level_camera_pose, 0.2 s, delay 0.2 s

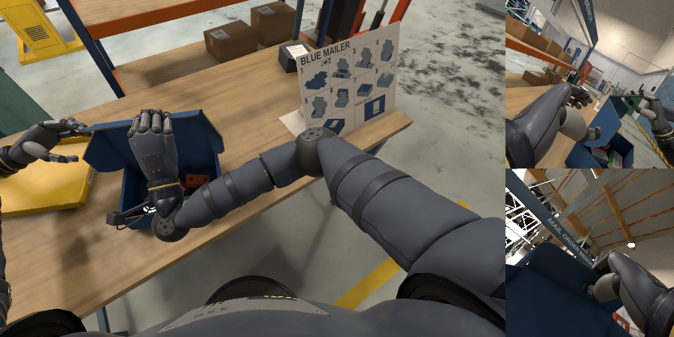R -223 336 339, -24 11 96, -4 -99 10, 0, tips 14 37 124, 20 52 124, 4 51 125, -12 51 122, -28 58 109. L -419 410 334, 98 18 -10, -16 36 -92, 54, tips 15 -12 124, 21 -81 126, 4 -82 125, -12 -82 122, -28 -84 109. Base. Head -5 57. Camera 1428, 0 84 54, 100 0 0
R444584335476511596496401510000t500500500i500500500m500500500r500500500l500500500 L395602334598518490484536408054t500500500i500500500m500500500r500500500l500500500 B500500500 E500500

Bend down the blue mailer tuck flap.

R445586333476484596504401484000t504524490i500491497m501493496r501494497l500498499 L395603334
